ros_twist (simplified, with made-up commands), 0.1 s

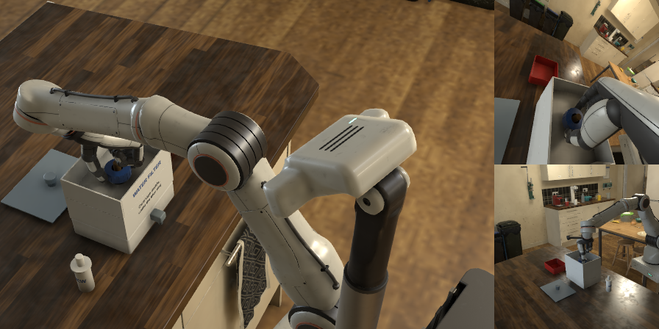R 643 -41 155, -1 0 -100, -26 -97 0, 30, tips 22 30 177, 21 101 178, 9 62 102, -14 57 91, -30 56 82. Base. Camera -265 636 1279, 44 -55 -71, -78 -63 0

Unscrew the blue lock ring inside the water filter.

twist: {linear: {x: 0.000, y: 0.000, z: 0.000}, angular: {x: 0.03, y: 0.02, z: 1.79}}
gripper: {position: 0.015}
thumb: {thumb_x: 0.000, thumb_y: 0.000, thumb_z: 0.000}
index: {index_x: 0.000, index_y: 0.000, index_z: 0.000}
middle: {middle_x: 0.000, middle_y: 0.001, middle_z: -0.022}
ring: {ring_x: 0.001, ring_y: 0.000, ring_z: -0.014}
little: {little_x: -0.001, little_y: 0.006, little_z: -0.012}
cmd_vel: {linear: {x: 0.000, y: 0.000}, angular: {z: 0.00}}
